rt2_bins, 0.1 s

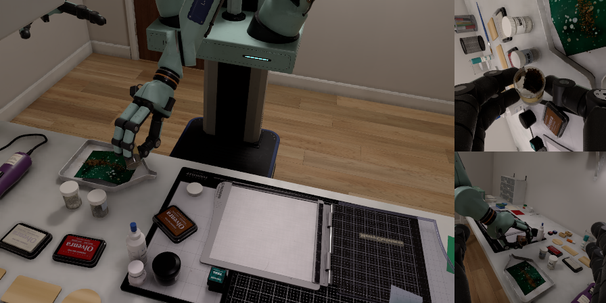R 539 -302 304, 60 79 -7, 80 -59 11, 152, tips 0 -92 177, 15 90 178, -15 90 178. L 728 -57 106, 77 -18 -61, -57 22 -79, 27, tips 0 27 176, 15 -21 178, -15 -24 178. Camera 1329 292 690, -75 -15 -65, -25 97 5

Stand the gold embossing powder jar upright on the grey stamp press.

0 128 128 128 128 128 128 0 128 128 128 128 128 128 128 128 128 129 135 130 118 131 138 234 128 128 128 128 128 128 128 128 128
